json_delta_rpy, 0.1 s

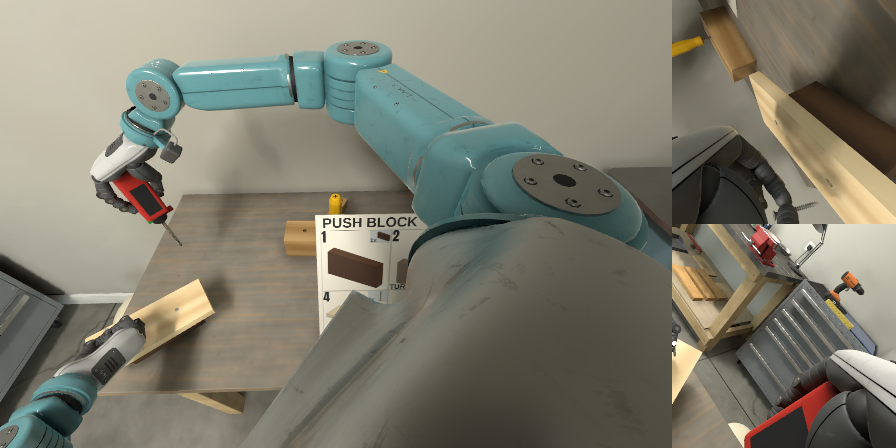R 586 -149 274, 6 4 -100, 62 78 7, 29, tips -9 24 120, 23 62 124, 7 73 126. L 529 30 128, 91 -5 -41, 12 98 16, 0, tips 18 -38 107, 19 -53 108, 7 -44 67. Base. Head -55 49. Camera 91 -64 627, 37 -54 -76, -82 -57 0

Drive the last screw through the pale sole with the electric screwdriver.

{"right": {"position": {"x": 6.3, "y": -1.1, "z": -0.8}, "rotation": {"roll": -0.1, "pitch": 0.0, "yaw": 2.7}, "grip": 0.15}, "left": {"position": {"x": 0.4, "y": 0.5, "z": -1.6}, "rotation": {"roll": 1.2, "pitch": 2.0, "yaw": -1.2}, "index": {"index_x": 1.0, "index_y": 1.0, "index_z": 0.0}, "middle": {"middle_x": 0.0, "middle_y": 0.1, "middle_z": -1.2}}}
